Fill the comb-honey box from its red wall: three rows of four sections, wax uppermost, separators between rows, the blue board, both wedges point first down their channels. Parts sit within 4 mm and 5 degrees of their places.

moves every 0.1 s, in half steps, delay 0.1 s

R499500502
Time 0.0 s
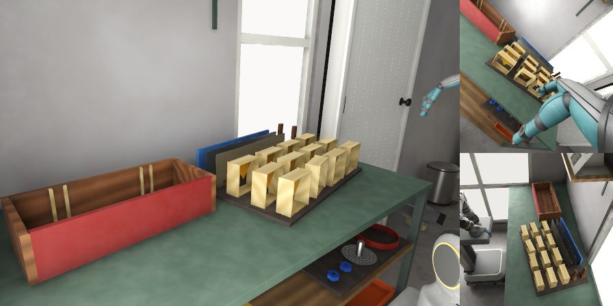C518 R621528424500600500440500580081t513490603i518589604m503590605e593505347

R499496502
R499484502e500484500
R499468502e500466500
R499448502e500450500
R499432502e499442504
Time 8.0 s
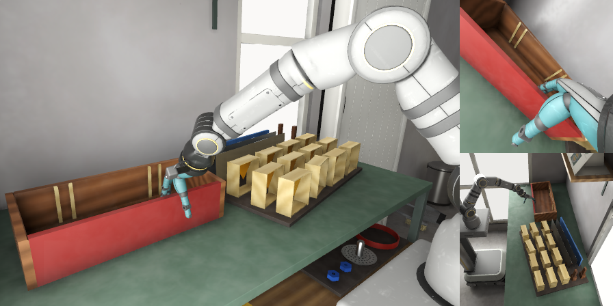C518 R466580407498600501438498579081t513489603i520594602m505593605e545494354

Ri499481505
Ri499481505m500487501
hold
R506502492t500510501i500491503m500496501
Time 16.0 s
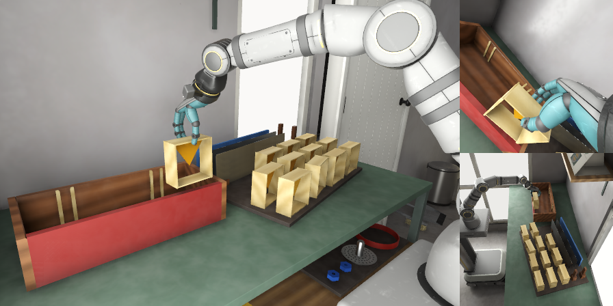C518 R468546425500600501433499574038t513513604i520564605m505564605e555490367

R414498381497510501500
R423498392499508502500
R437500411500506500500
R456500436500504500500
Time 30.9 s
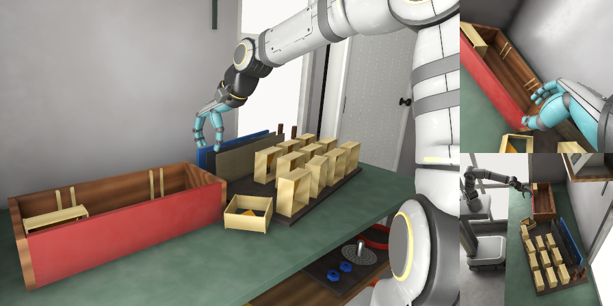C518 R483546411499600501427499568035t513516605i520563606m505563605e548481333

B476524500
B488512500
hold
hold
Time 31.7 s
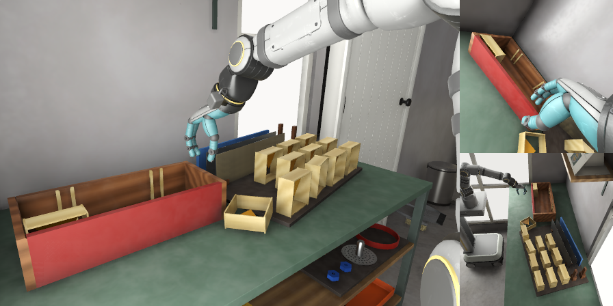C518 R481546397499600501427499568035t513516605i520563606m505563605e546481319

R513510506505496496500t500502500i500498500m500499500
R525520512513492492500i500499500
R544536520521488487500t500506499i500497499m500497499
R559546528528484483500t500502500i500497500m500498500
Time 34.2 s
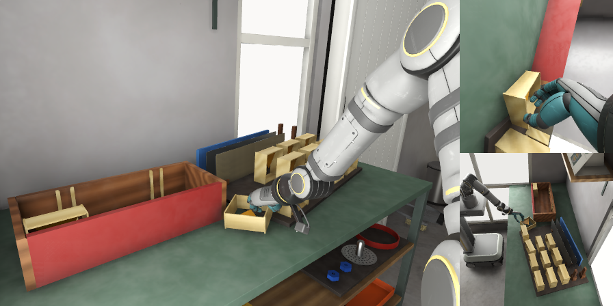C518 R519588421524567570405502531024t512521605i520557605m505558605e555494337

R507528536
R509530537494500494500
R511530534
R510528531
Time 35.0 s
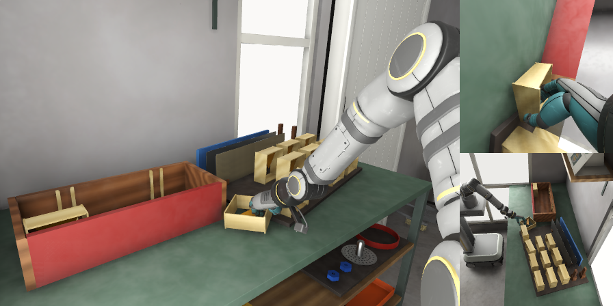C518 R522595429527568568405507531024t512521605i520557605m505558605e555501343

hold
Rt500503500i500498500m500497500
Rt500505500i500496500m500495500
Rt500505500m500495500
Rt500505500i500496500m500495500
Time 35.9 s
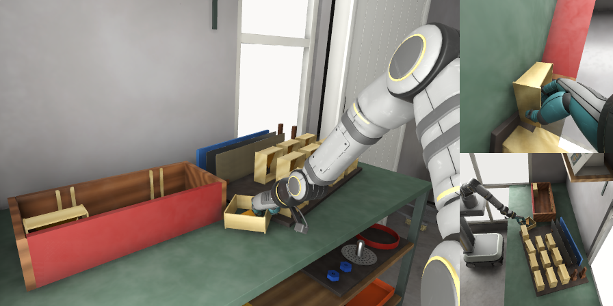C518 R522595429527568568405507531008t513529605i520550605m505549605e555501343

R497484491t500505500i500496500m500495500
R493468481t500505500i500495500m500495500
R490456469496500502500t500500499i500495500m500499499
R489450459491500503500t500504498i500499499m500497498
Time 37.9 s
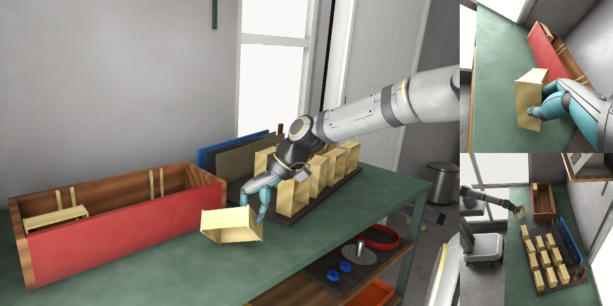C518 R510584398503599488402506521000t513534605i520546605m505545606e574505340

R481512492449498514500
R480512491449498514500
R480512491449498514500
R480512491449498514500m500493497
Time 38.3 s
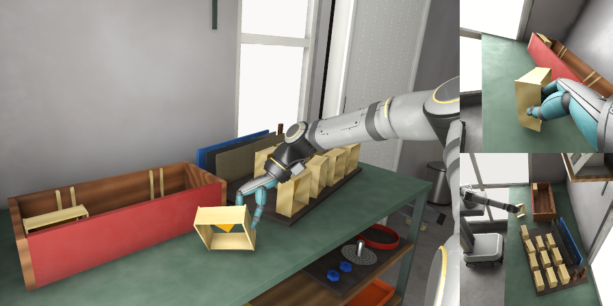C518 R507585396497593462402504519000t513534605i520546605m505544605e572515347

R480514491449500514500
R481514489449498514500
R484514492455500513500
R486510493463498511500
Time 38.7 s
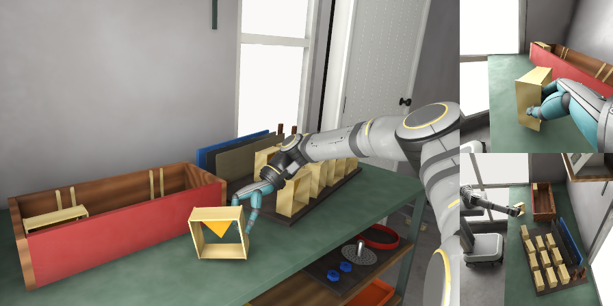C518 R503587394490579440402502517000t513534605i520546605m507544606e567525353

R491506496476500508500
hold
hold
R498500499
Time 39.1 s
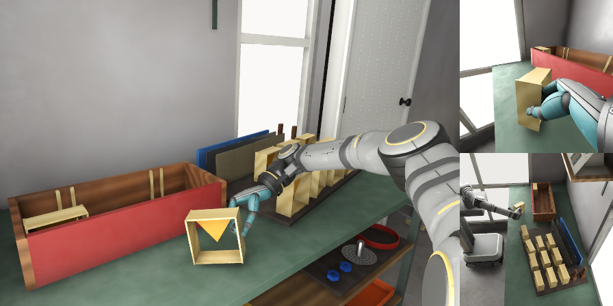C518 R502588393488570430401500517000t513534605i520546605m507544606e563532355

hold
hold
R500504500502500508500
R503508499502500518500
R504514501504500527500t500514495
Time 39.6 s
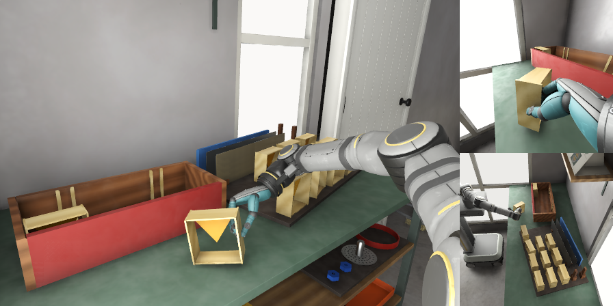C518 R502588393487570429401499517000t513534605i520546605m507544606e563533355

R504516501505500528500
R504518501504500522500
R503520499
R500516500
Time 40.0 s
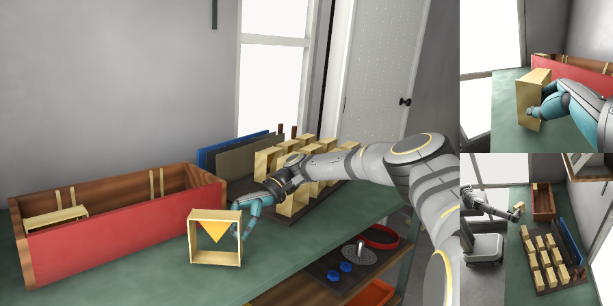C518 R502590393478569431403485517000t513534605i520546605m507544606e566538355

R500510500501500503500
hold
hold
hold
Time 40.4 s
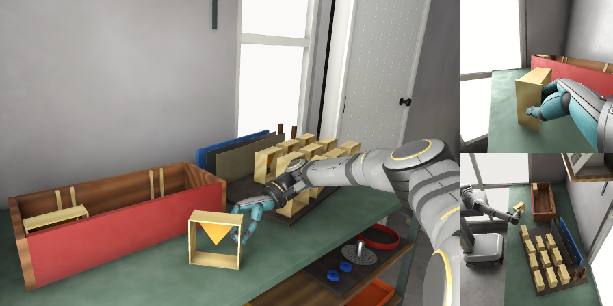C518 R502592393476569431403483517000t513534605i520546605m507544606e566539355

hold
Rt499511496i499495499m499495498
Rt500504499i500498499m499498499
Rt500499500i500501500m500501500
Rt500499500
Rt500498500i500502500m500502500
Rt500498500i500502500m500502500
R500500500t500494500i500506500m500507500
Rt499490499i500511500m500511499
Rt499486499i500515500m499515499
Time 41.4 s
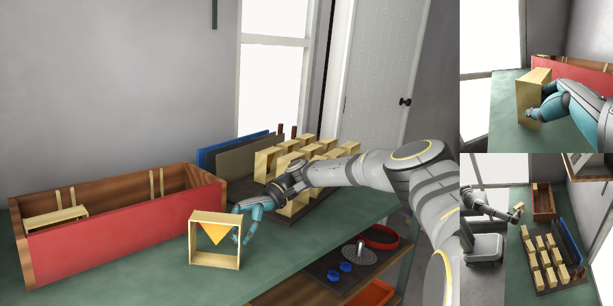C518 R502592393476569431403483517007t513530605i520550605m506548606e566539355

Rt500483500i500517500m499517500
Rt500483500i500516500m499516500
Ri500509500
hold
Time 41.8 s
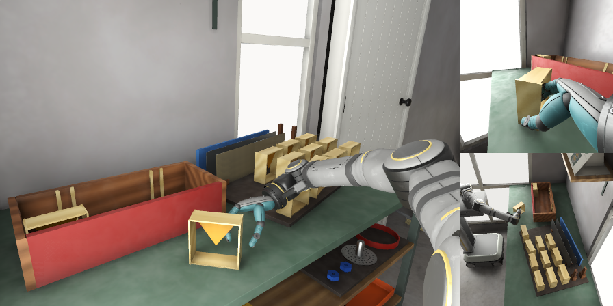C518 R502592393476569431403483517044t513512605i520569606m506567606e566539355

hold
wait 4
R499498502
R500490510
R503478521
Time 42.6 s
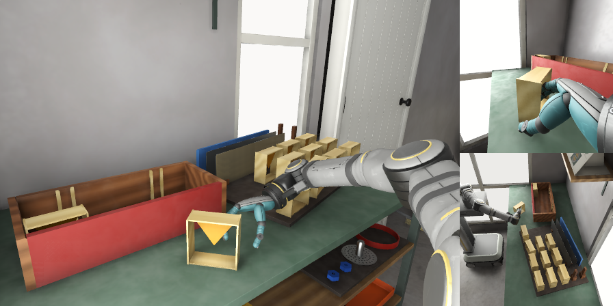C518 R502592393476569431403483517054t513506605i520572606m505573605e566539355

R504470529
R505466535
R505464535
R506462538500502500500
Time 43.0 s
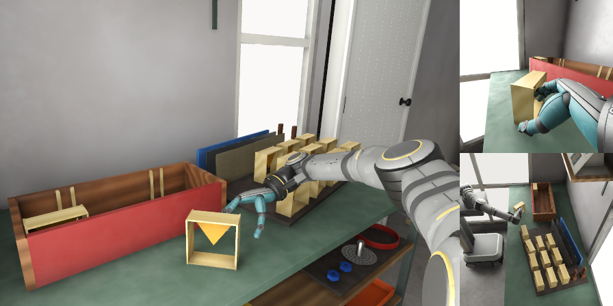C518 R503588397476569431403483517054t513506605i520572606m505573605e563539356

R505460535502506497500
R503460531504512493500
R501460520506522487500
R497464508507532483500
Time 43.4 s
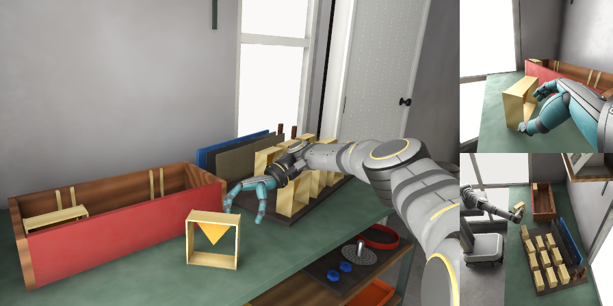C518 R504582402475570433403485520054t513506605i520572606m505573605e559539357

R497466498509540480500
R496468492510544478500
R496468492511546476500e561406449
R494468491511546476500
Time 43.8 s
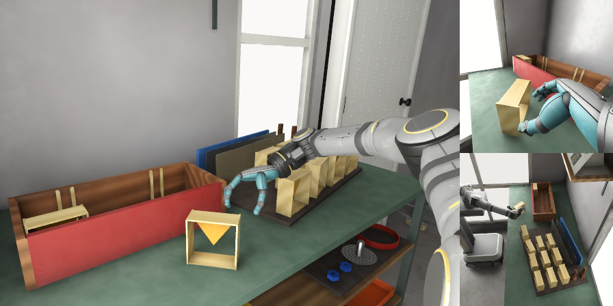C518 R503577403470575441408493538054t513506605i520572606m505573605e568527353

R494470491511546476500
R494470491511546476500
R492470490511546476500
R492472490511546476500
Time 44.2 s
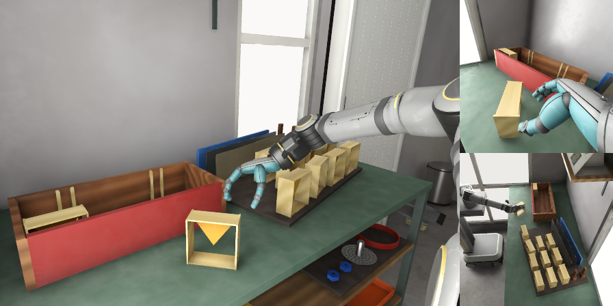C518 R502573402468582454419501559054t513506605i520572606m505573605e574514345

R489476488512544475500
R487482487512544475500
R484490484511544476500
R481498482511546476500
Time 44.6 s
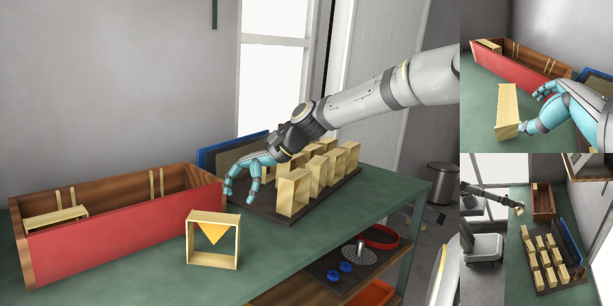C518 R500570401470589466436507576054t513506605i520572606m505573605e571500336

R478502483511546476500
R476506482512546475500
R476506482512546475500
R476504482511546476500
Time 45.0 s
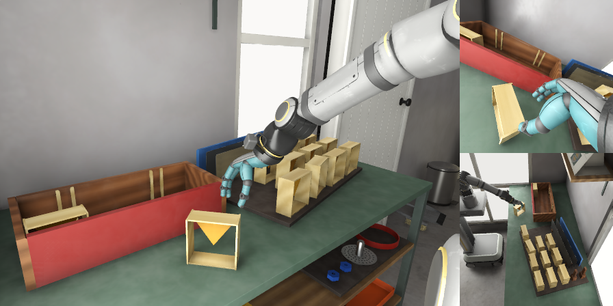C518 R497571398475594478456509590054t513506605i520572606m505573605e560488328

R476502482511546476500
R475500483511544476500
R474498482513544477500
R474498482513544477500
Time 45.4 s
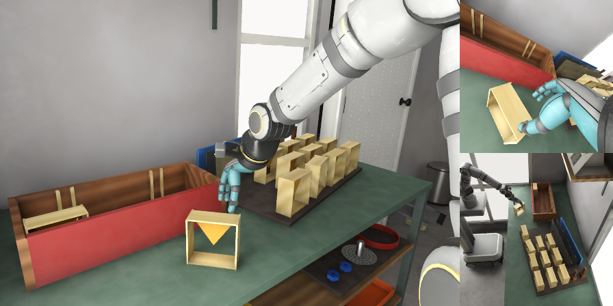C518 R494572395485598489482508598054t513506605i520572606m505573605e540481318

R472498484513546477500
R474500485513546477500
R476500489513542477500
R480500491512534482500
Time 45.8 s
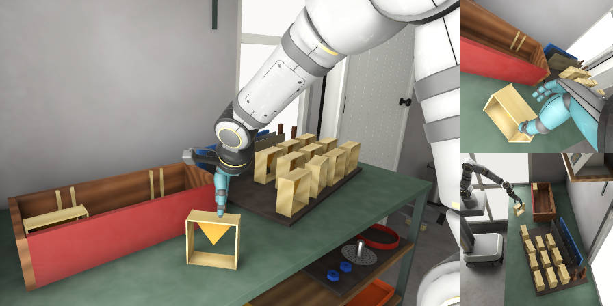C518 R491572393493600496503504600054t513506605i520572606m505573605e533481314

R487500494509522487500
hold
R498500499502506497500
hold
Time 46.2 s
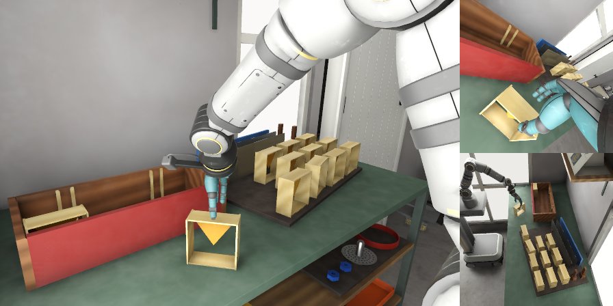C518 R489572392500600502515498599054t513506605i520572606m505573605e528482313

hold
hold
R493514503
R491528503
R489538505
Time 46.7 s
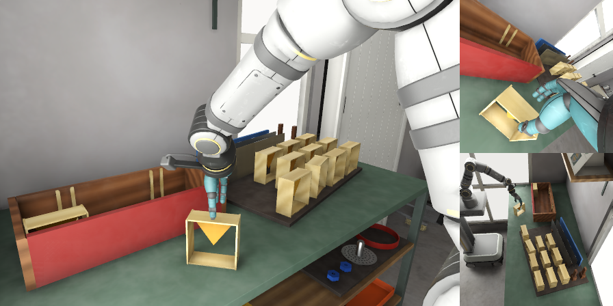C518 R489573392500600502516498599054t513506605i520572606m505573605e527482314

R493538503
R498528503
hold
R502506501
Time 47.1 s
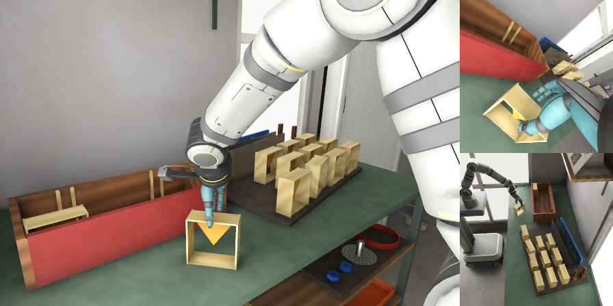C518 R487578392501600502516498599054t513506605i520572606m505573605e524484316

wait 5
R502500501
hold
hold
Rt500505500i500495500m500495500
Ri500491500
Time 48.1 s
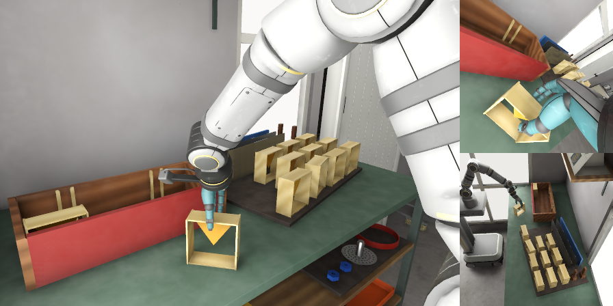C518 R488579392501600502516498599054t513506605i520572606m505572605e524485316

Rt500505500i500496500m500495500
Rt500505500i500495500m500495500
Rt500504500m500495500
Rt500504500
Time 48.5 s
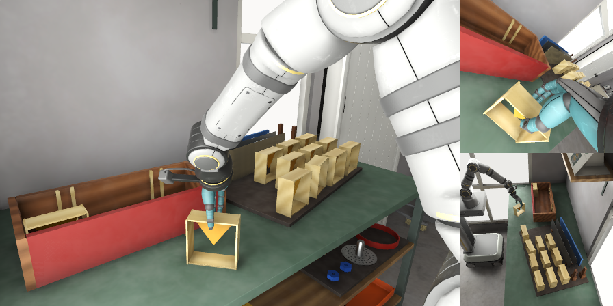C518 R488579392500600502516498599041t513512605i520565606m505566605e524485316

Rt500502500m500499500
Rt500506499i500497499m500498499
hold
Rt500508499i500495499m500497499
R502486501
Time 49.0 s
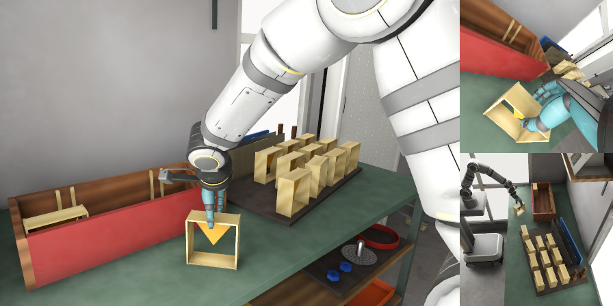C518 R488579392500600502516498599039t513513604i520564605m505564605e524485316

R502462501
R499428502
R497396501
R489378498499498502500
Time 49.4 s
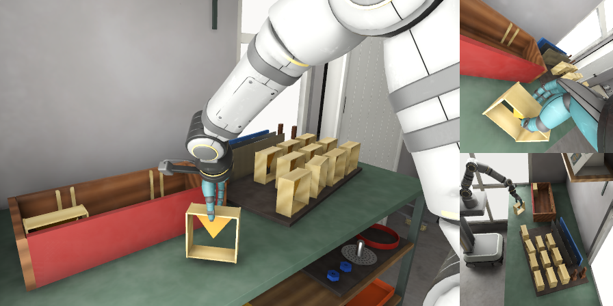C518 R488573393501600502516498599038t512513604i520563605m505564605e526483315

R477370492499492502500
R459380482497486501500
R437396475498480499500t502507500i499496500
R413422465498472499500
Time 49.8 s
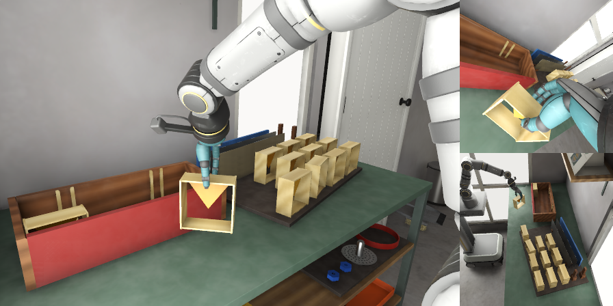C518 R484555391500600501512499599038t512513604i520563605m505564605e531480309

R391448458500466500500
R377472450500460500500
R369486447500458500500
R364494447500458500500
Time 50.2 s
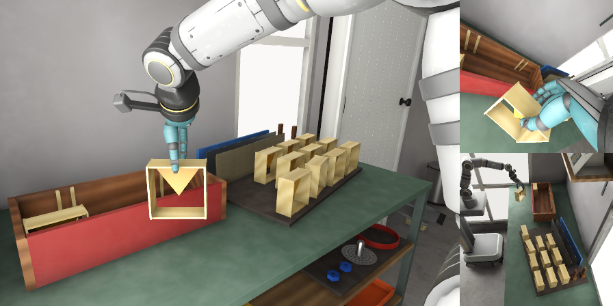C518 R468546385500600501495499600039t514513605i520564606m505564605e530480308

R363498446499456502500
R361500445499456502500
R361500445499456502500
R362500443499456502500
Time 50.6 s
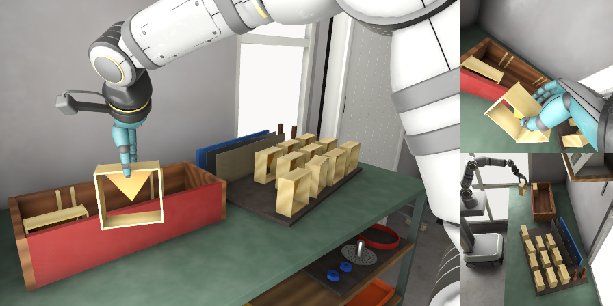C518 R447546376500600501473499596039t514513605i520564606m505564605e524483311

R363500446500456500500
R369500447500458500500
R378498451499462502500t500507499
R397498459499466502500
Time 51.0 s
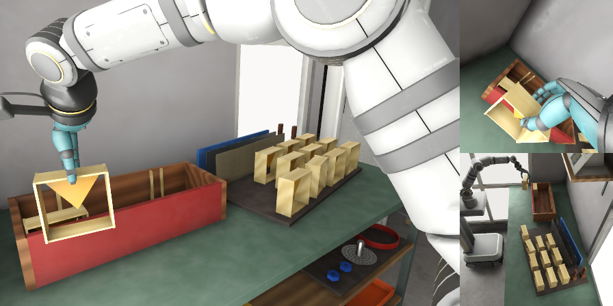C518 R427546368501600501452500588039t514513605i520564606m505564605e514489314

R419498467499474502500
R444500479499482502500
R467500488
R485500494500494500500
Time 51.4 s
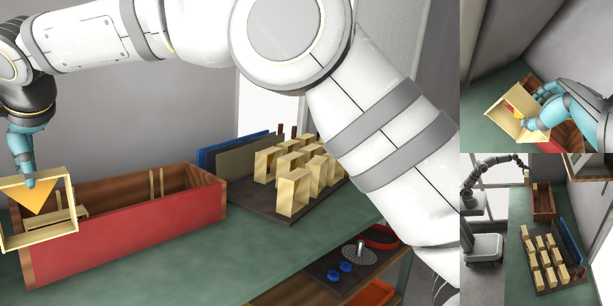C518 R414546363500600500440500580038t513513605i520564606m505564605e506495316

hold
R500498500
hold
hold
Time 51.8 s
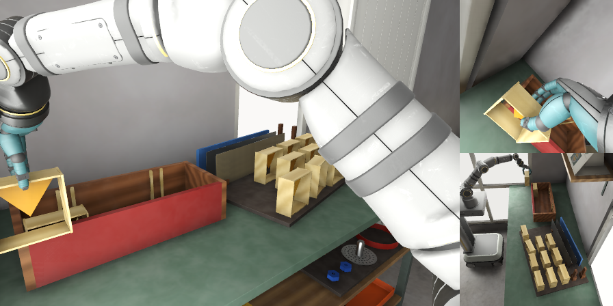C518 R413546362500600500439500579038t513513605i520564606m505564605e505497316

hold
hold
R503498502
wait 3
B501499500
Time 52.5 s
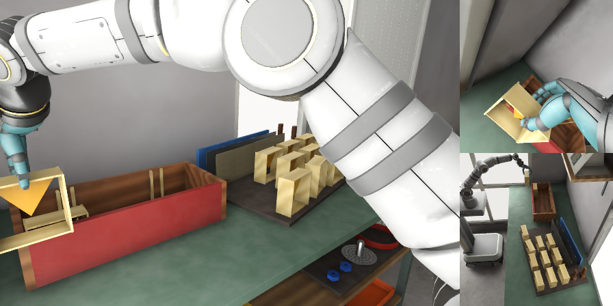C518 R413546362500600500439500579038t513513605i520564606m505564605e505496316

B504493500
B510481500
Rt499507499m500497500 B517467500
B523456500
